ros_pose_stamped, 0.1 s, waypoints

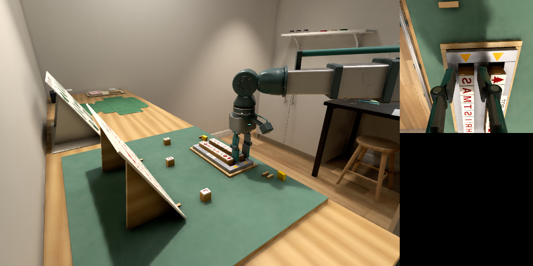R 460 -475 50, 0 0 -100, 100 0 0, 32. Base. Camera 899 -44 370, -51 -77 -38, -83 55 -1
pose: {position: {x: 0.4605, y: -0.4747, z: 0.0495}, orientation: {x: -0.707, y: -0.707, z: 0.001, w: 0.001}}
gripper: {position: 0.0321}
base: {forward: 0.0000, left: 0.0000, turn_left: 0.000}

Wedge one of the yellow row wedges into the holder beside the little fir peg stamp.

pose: {position: {x: 0.4605, y: -0.4810, z: 0.0705}, orientation: {x: -0.709, y: -0.705, z: 0.002, w: 0.000}}
base: {forward: 0.0000, left: 0.0005, turn_left: 0.000}
